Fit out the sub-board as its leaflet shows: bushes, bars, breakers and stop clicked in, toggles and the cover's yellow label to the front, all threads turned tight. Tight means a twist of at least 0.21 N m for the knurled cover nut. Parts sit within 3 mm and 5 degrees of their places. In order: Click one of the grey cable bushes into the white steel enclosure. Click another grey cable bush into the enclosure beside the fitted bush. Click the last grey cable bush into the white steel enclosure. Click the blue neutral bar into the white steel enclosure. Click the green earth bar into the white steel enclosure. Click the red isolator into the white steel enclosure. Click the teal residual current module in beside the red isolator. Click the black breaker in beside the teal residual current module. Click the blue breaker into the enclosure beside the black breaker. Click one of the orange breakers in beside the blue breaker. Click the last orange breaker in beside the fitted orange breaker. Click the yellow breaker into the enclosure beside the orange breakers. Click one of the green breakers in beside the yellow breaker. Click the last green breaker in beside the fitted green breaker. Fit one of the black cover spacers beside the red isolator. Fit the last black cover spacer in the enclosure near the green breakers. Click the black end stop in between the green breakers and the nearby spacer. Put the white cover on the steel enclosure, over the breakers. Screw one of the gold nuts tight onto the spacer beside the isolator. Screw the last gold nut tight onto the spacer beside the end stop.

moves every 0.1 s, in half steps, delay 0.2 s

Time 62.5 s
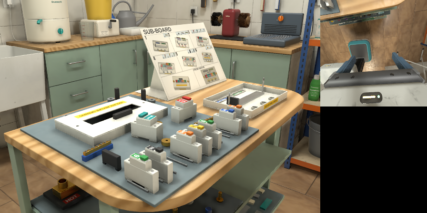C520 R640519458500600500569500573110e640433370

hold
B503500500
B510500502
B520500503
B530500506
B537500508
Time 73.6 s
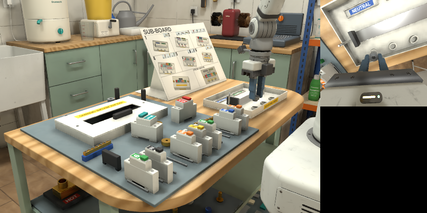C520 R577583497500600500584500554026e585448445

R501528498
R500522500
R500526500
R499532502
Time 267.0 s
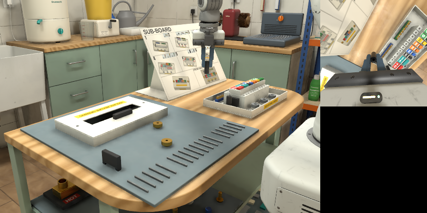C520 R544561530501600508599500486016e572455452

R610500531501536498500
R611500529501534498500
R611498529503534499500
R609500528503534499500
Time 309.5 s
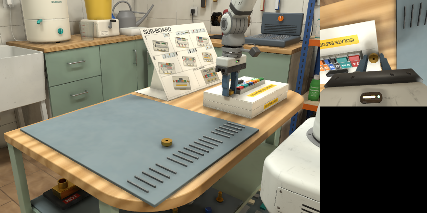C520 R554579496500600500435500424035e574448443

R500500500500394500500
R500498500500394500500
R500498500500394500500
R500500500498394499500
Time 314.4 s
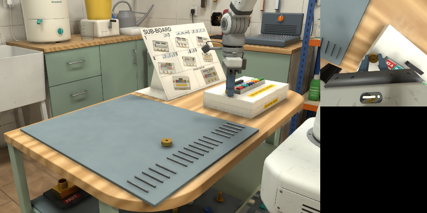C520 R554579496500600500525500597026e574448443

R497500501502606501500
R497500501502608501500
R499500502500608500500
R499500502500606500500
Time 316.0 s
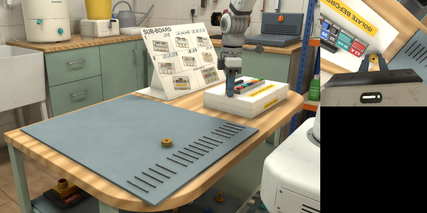C520 R554579496500600500475500403026e574448443

R500500500500604500500
R500500500500582500500
R500500500500540500500
hold
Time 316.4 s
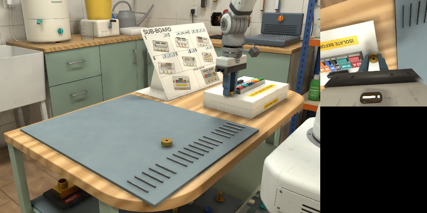C520 R554579496500600500418500443026e574448443

hold
R500500500501500498510
R500500500501500498509
R500500500500500500500
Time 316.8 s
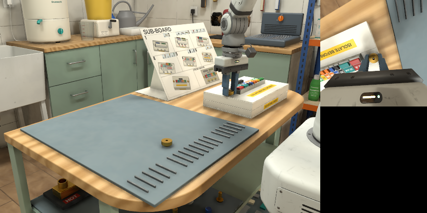C520 R554579496500600500415500447026e574448443

hold
R500500500500494500500
R500500500500456500500
R500500500500416500500
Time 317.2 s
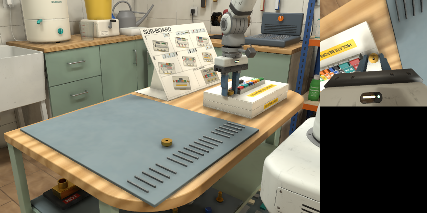C520 R554579496500600500415500447035e574448443

R500500500500398500500
R500500500500396500500
R500500500499396502500
R500498500499394502500
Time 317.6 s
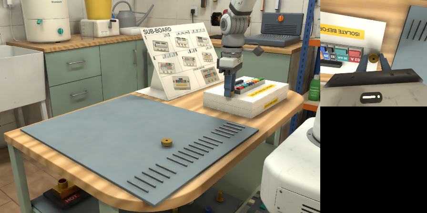C520 R554579496500600500460500408035e574448443

R500498500500394500500
R500500500500396500500
R500500500500396500500
R500500500500394500500
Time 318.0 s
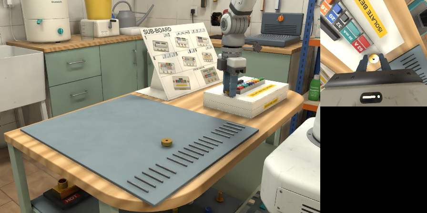C520 R553579496500600500537500407035e574448443

R500500500500394500500
R500500500498394499500
R500500500498394499500
R500500500499396502500
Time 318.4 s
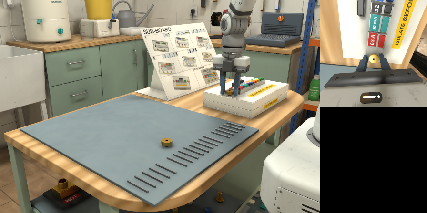C520 R553579496500600500595500469035e574448443

R501500498499396502500
R500498500500394500500
R500498500500394500500
R500500500500394500500
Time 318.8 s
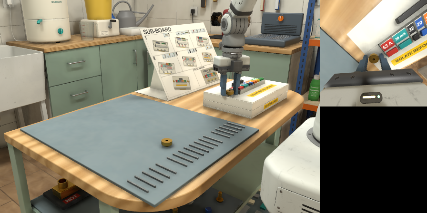C520 R553579496500600500589500545035e574448443

R500500500500396500500
R500500500500396500500
R500500500500394500500
R500500500500394500500
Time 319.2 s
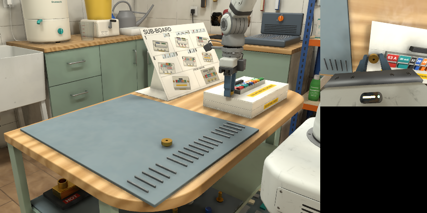C520 R553579496500600500531500595035e574448443

R500500500500394500500
R500500500500394500500
R500498500500396500500
R500498500500396500500
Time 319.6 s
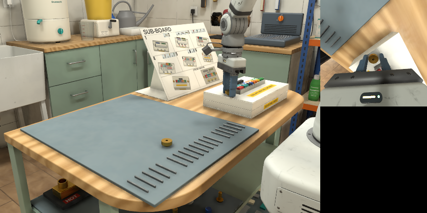C520 R553579496500600500455500589035e574448443

R500500500500394500500
R500500500500394500500
R501500498500396500500
R501500498500402500500
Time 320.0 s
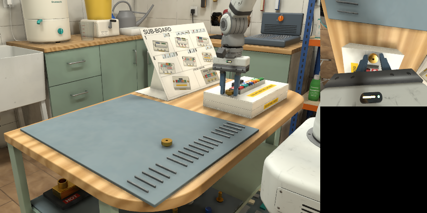C520 R553579496500600500405500531035e574448443

R500500500500438500500
R500500500498478499500
hold
R500498500500500500500
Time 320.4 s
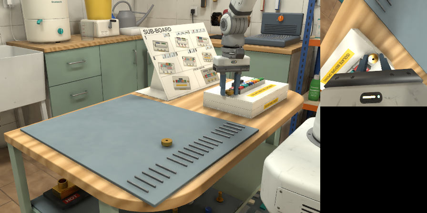C520 R553579496500600500401500485035e574448443

hold
R502500501500500500465
hold
R500500500
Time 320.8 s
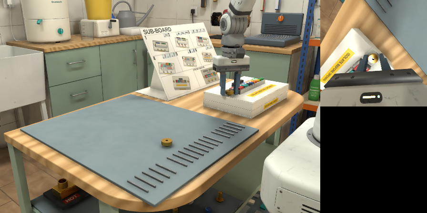C520 R553579496500600500401500485035e574448443

hold
hold
hold
R498500499499508502500
R498500499500544500500
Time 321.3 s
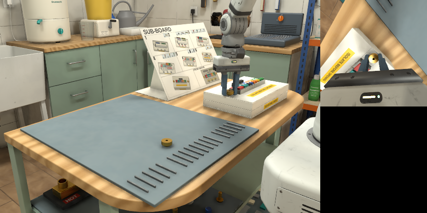C520 R554579496501600500401501485027e574448443

R498500499502582501500
R498500499502602501500
R498500499500606500500
R498500499500606500500
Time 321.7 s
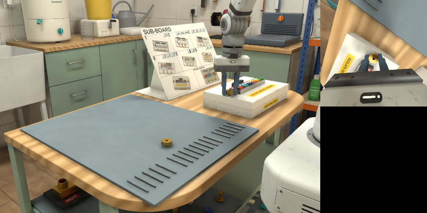C520 R554579496500600500401500515027e574448443

R498500499500606500500
R498500499500606500500
R498500499500608500500
R498500499500608500500
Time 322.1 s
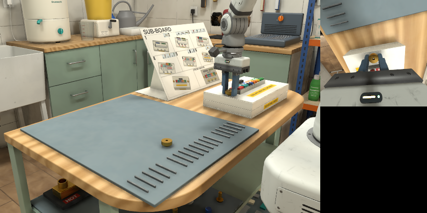C520 R554579496500600500449500586027e574448443

R497500501500606500500
R497500501501606498500
R497500501501606498500
R497500501502606501500
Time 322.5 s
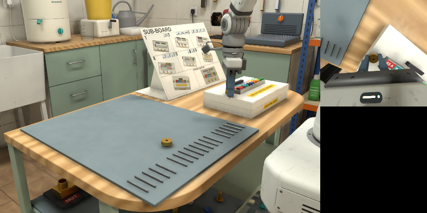C520 R554579496500600500524500597027e574448443

R497500501502608501500
R497500501502608501500
R499500502501606498500
R499500502501606498500
